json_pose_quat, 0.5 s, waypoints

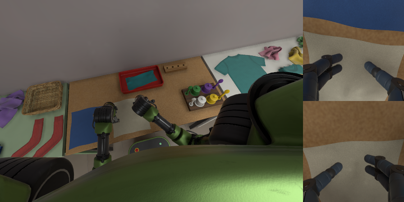R 368 -20 62, -1 0 -100, -100 2 1, 42, tips 0 -30 145, 12 29 147, -12 29 147. L 369 165 61, -1 0 -100, 100 2 -1, 42, tips 0 30 145, 12 -29 147, -12 -29 147. Base. Camera 90 -15 795, 41 -10 -91, -25 -97 0
{"right": {"position": [0.368, -0.020, 0.062], "rotation": [0.003, 0.700, -0.714, -0.005], "gripper": 0.042, "thumb": [0.000, -0.030, 0.145], "index": [0.012, 0.029, 0.147], "middle": [-0.012, 0.029, 0.147]}, "left": {"position": [0.369, 0.165, 0.061], "rotation": [0.005, -0.700, -0.714, 0.004], "gripper": 0.042, "thumb": [0.000, 0.030, 0.145], "index": [0.012, -0.029, 0.147], "middle": [-0.012, -0.029, 0.147]}, "base": [0.000, 0.000, 0.000]}

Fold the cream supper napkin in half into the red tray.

{"right": {"position": [0.368, -0.019, 0.035], "rotation": [0.005, 0.700, -0.714, -0.007], "thumb": [0.000, -0.031, 0.145], "middle": [-0.012, 0.030, 0.147]}, "left": {"position": [0.370, 0.166, 0.034], "rotation": [0.005, -0.701, -0.713, 0.005], "gripper": 0.041, "thumb": [0.000, 0.029, 0.145]}}
